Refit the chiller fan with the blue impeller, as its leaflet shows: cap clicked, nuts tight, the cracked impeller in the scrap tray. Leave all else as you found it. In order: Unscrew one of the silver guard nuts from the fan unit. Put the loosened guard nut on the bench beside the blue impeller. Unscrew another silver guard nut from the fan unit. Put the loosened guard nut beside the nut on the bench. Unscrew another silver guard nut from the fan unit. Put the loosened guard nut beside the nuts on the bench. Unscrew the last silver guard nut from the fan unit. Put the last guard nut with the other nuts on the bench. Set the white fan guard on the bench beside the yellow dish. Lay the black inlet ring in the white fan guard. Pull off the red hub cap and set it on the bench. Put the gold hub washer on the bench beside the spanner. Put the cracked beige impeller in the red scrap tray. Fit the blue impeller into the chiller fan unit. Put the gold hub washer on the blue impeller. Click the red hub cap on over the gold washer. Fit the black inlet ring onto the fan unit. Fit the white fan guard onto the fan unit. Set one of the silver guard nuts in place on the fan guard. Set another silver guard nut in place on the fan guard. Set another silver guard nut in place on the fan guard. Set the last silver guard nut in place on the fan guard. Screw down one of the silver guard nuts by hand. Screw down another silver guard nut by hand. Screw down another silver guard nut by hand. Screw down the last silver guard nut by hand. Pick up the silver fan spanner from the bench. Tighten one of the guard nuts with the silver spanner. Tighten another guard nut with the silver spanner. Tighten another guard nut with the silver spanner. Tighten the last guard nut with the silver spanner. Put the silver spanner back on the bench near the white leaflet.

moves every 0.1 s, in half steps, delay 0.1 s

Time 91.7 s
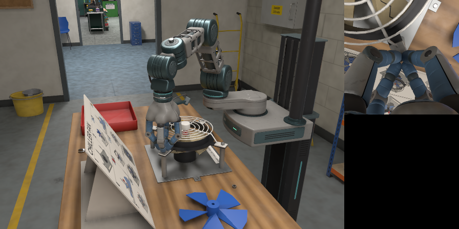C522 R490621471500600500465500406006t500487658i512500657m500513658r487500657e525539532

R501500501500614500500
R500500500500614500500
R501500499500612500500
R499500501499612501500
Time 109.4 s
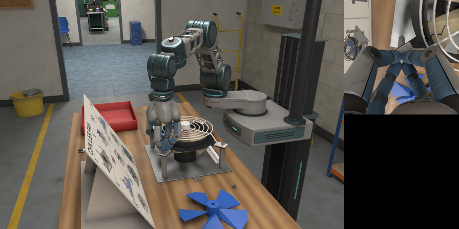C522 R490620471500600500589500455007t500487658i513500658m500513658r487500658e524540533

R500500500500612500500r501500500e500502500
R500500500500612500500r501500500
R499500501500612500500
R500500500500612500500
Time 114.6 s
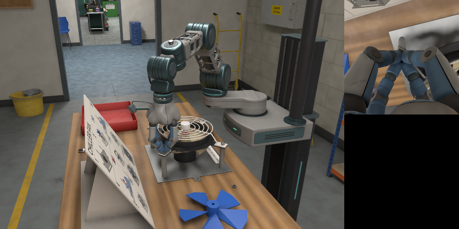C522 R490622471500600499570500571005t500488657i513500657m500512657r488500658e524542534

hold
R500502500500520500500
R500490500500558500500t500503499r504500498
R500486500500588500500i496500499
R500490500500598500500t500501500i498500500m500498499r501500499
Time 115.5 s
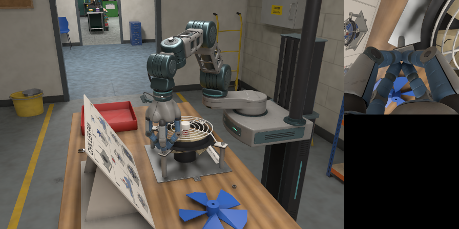C522 R490620471500600500597500478006t500488658i513500658m500513658r487500657e524540533

R500506500500604500500i499500500r501500500e499502499
R500516500500612500500
R499518501500618500500
R500510500500620500500
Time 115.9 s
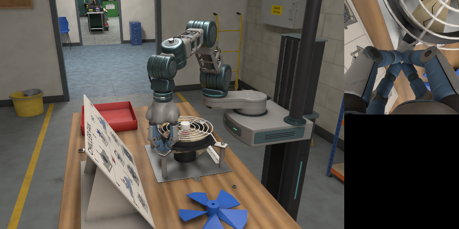C522 R490622471500600500552500415006t500487657i513500658m500513657r487500658e524540533

R501508499501620499500m500499500
R500508500501618499500t500501500
R500506500500592500500
R500506500500546500500i498500499
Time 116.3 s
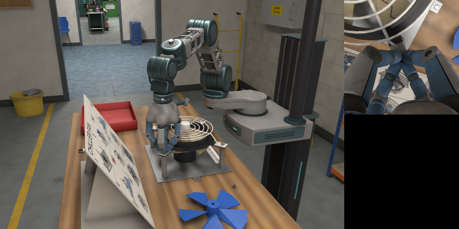C522 R490622471500600500469500405006t500487657i513500658m500513658r487500658e525539532

R500506500500490500500m500498500
R500506500500438500500r502500500
R500506500501408499500r503500499
R500508500501398499500t500502500i498500499m500498499e494512503
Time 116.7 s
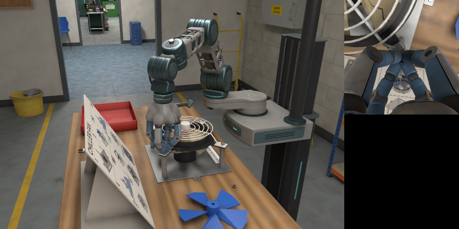C522 R490622471499600500485500401006t500487658i513500658m500513658r487500658e525539532

R500508500500396500500e494512506
R501506501500394500500i497500500
R500508500501394499500i497500499
R500508500501396499500
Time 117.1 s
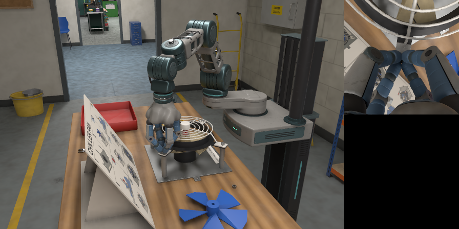C522 R490622471499600500549500413006t500488658i513500658m500513658r487500658e524540533

R500508500500396500500t500502499
R500508500500396500500m500498498r504500498
R500508500500396500500i496500498m500497498
R500508500500396500500
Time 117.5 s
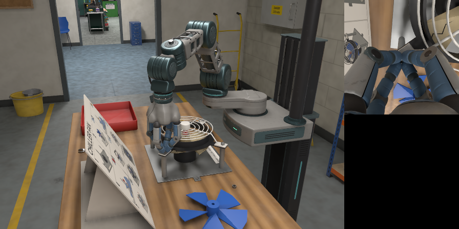C522 R490622471500600500598500478006t500488658i513500658m500513658r487500658e524541533

R501508501500418500500t500501498
R500508500501458499500
hold
R500506500
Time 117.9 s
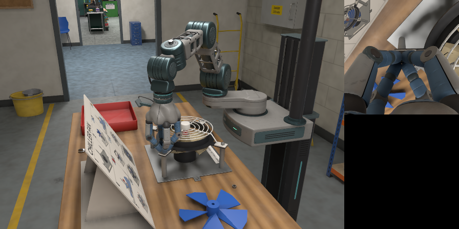C522 R490622471500600500597500523006t500488657i512500658m500513657r487500658e524541533

R500506500500498500500t500502500
hold
R500504500500506500500m500496499r504500498
R500496500500544500500i495500499
R500488500500586500500e503498503
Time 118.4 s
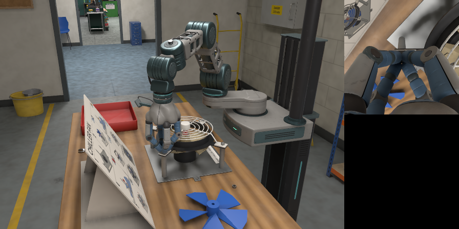C522 R490622471500600500598500518005t500488657i513500658m500512658r488500657e524541533

R500488500500606500500t500501500i497500499m500497499r503500499e501498501
R500492500500612500500t500501500i500500499m500500499r501500500e501496499
R500498500500612500500t500499500r500500501e501496496
R500502500500612500500t500500499m500500499r501500500
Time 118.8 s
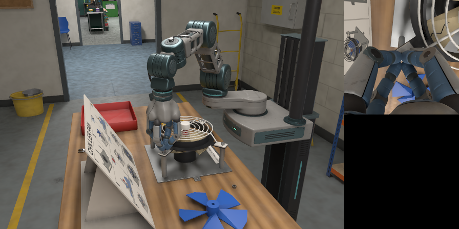C522 R490620471500600500588500453005t500488658i512500658m500512658r488500658e524540533

R500500500500612500500t500500499r501500500
R500498500500612500500t500501500i499500500m500499500
R500500500500612500500
R501502501499610499500
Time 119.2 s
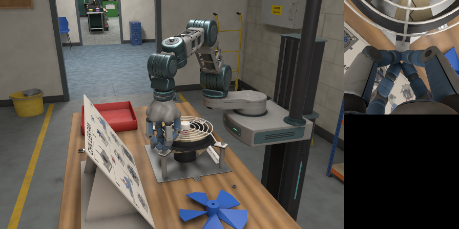C522 R490620471499600500515500401006t500487657i513500658m500513657r487500658e525539532

R500500500499610499500
R500500500501612499500
R500500500500612500500
R500500500500612500500
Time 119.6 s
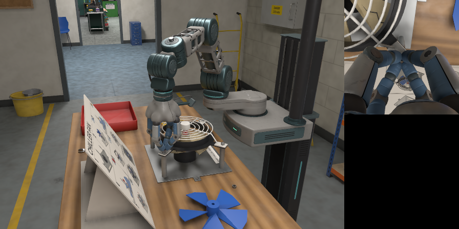C522 R490620471500600500438500422006t500488658i513500658m500513658r487500658e526538531

R500498503500612500500e499500501
R500502500500612500500
R500512500500614500500
R500520500500618500500
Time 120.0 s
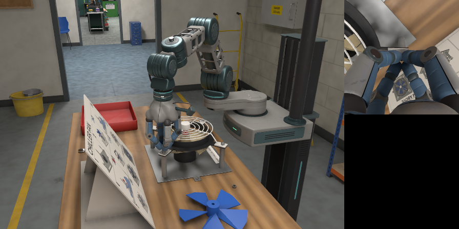C522 R490620471500600500400500493006t500488658i513500658m500513658r487500658e526537531

R500514500500620500500
R499508501499620501500r501500499
R500508500500620500500
R500508500500612500500
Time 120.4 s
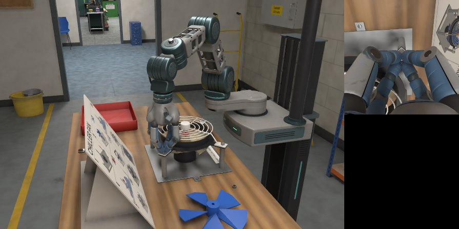C522 R490622471500600500431500573006t500488658i513500658m500513658r487500658e527536530

R500508500500570500500
R501506501500518500500r502500499
R501508501500458500500i498500499
R500508500501410499500
